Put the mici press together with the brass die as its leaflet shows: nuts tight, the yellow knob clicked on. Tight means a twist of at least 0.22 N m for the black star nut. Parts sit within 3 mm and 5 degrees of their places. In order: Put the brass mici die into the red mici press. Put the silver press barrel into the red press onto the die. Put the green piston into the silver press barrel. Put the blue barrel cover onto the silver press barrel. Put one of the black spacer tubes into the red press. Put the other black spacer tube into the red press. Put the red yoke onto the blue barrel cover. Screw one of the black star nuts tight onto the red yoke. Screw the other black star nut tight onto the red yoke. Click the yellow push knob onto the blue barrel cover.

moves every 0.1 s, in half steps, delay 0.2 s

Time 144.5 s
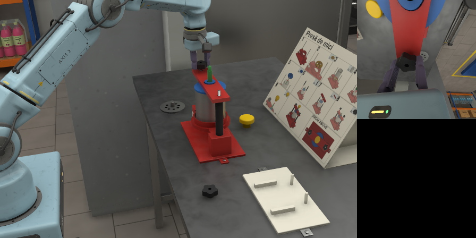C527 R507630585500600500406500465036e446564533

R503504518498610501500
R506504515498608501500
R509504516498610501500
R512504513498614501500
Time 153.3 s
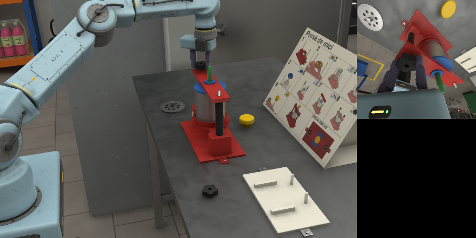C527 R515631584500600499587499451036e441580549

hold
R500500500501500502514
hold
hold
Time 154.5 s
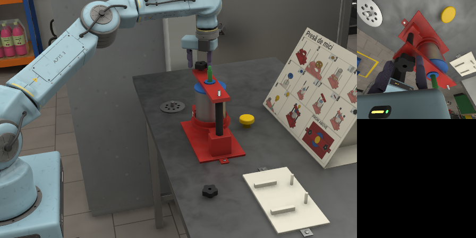C527 R516631585500600499597500477051e445581547

R496500521500388500500
R490500520500390500500
R488502517500390500500
R482500513501392502500
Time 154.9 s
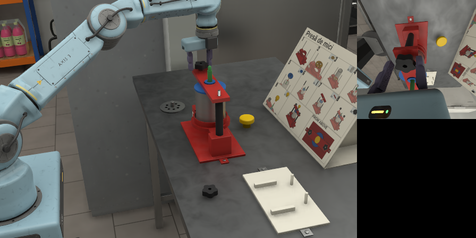C527 R516631589500600499584501554051e448582545

R480498510501392502500
R479500506502390499500
R477500503502388499500
R479500498500390500500e485472494
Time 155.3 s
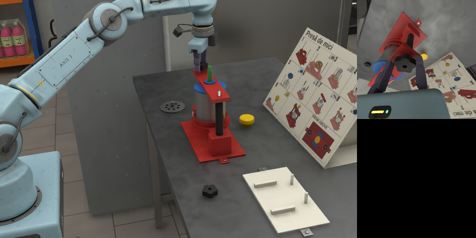C527 R512631592499600499518501598051e446577544

R482500493500392500500e487472490
R482500489500390500500
R484498485500390500500
R488500481500390500500
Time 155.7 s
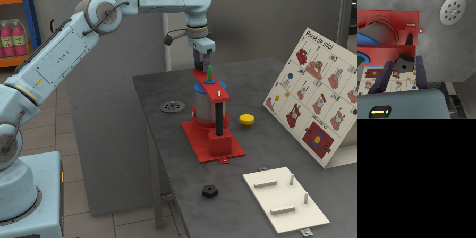C527 R508631591500600499439500579051e444570541

R493500480500392500500
R496498478503390500500
R500498480503390500500
R506500481500394500500
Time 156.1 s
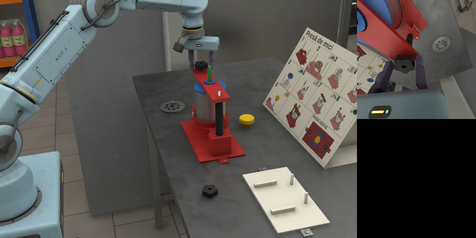C527 R505631587500600499400500508051e445564534

R510500483500396500500
R512500483500394500500
R514500485502402499500
R514500492503418500500
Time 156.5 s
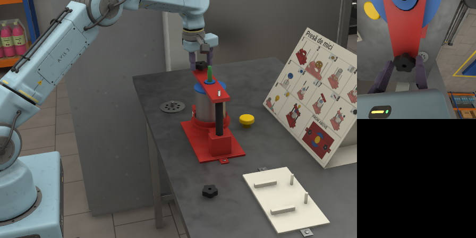C527 R507631583499600499426499433051e449562528

R512500496501438502494
R510502503500458500500
R505500506500478500460
R502500503500492500460
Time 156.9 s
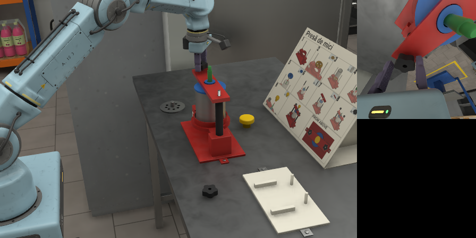C527 R510631581499600499473499404045e453564526

R501500502500498500462
R501500502
R500500503500510500500e492500509
R495500504500534500500
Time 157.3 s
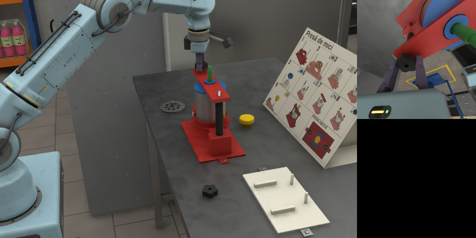C527 R510631582499600499480499402037e453565526

R492500506500560500500
R490500507500584500500
R488500511500600500500
R490500513497606500500
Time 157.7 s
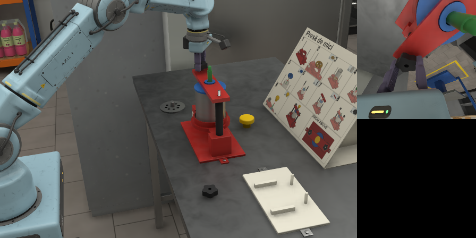C527 R509631582499600499450499413036e450563529

R494500515498606501500
R495500516498606501500
R498500517498610501500
R502500516498612501500
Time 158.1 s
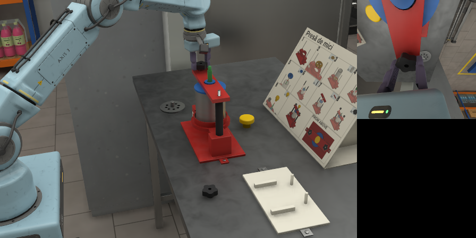C527 R507631585500600499403500474036e446564534

R504500515498608501500
R508500514498610501500
R510500513498612501500
R512500509498610501500
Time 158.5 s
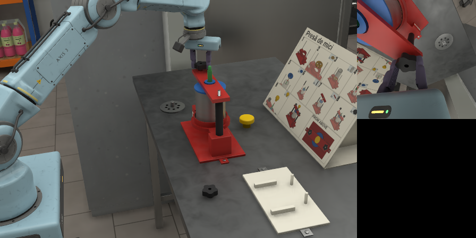C527 R508631589500600499416500554037e445569539

R514500505498610501500e500532523
R514500502498612501500
R514500499498612501500
R515500496498610501500
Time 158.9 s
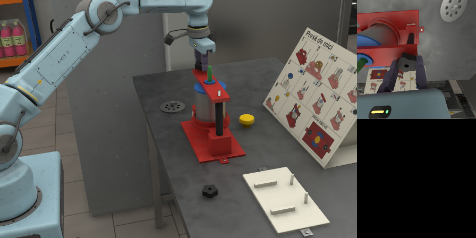C527 R511631591500600499483501599036e445575543

R512500493498608501500
R510500490498608501500
R509500488498612501500
R506500485498612501500
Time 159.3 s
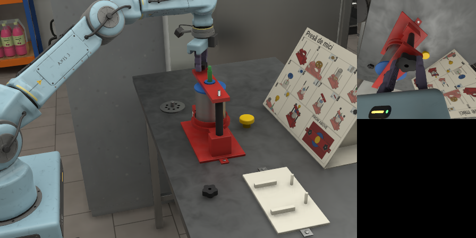C527 R514631590500600500561500579036e446579545

R504500485498608501500
R501500484498608501500
R496500485500606503500e484506515
R496500488500588503500
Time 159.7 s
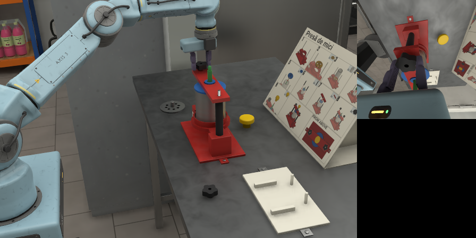C527 R516631586501600499600499508037e444580547

R497500492500564503500
R498500497500536503500
hold
hold
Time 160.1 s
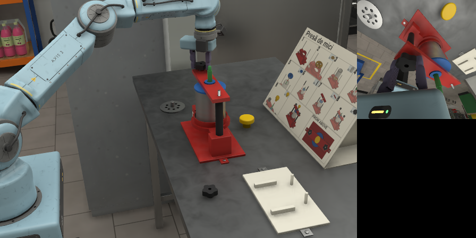C527 R515631584500600499588499452036e441581549

R501500502501500502514
hold
hold
R498500501
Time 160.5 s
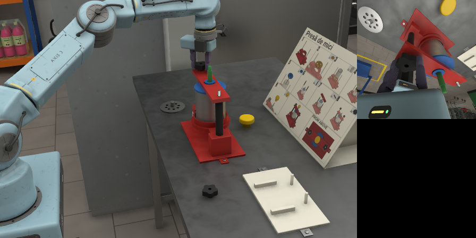C527 R515631584500600499587499450039e441581549

R498500501500498500500
R502500499500494500500
R504500499500484500500
R508500501500468500500
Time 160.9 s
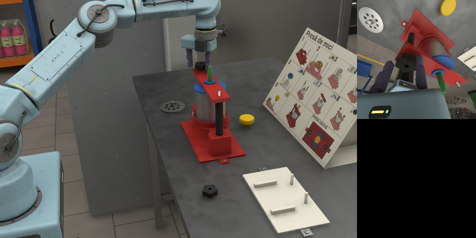C527 R515631584500600499587500450051e442581549

R508500507500450500500
R505500514500428500500
R503500518500406500500
R500500520501394502500
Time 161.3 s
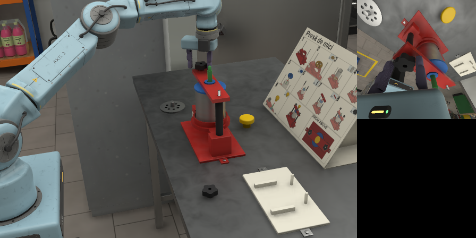C527 R516631585500600499598500478051e445581547

R494500519501388502500
R489502518500390500500
R486500518502392499500
R484500515500392500500
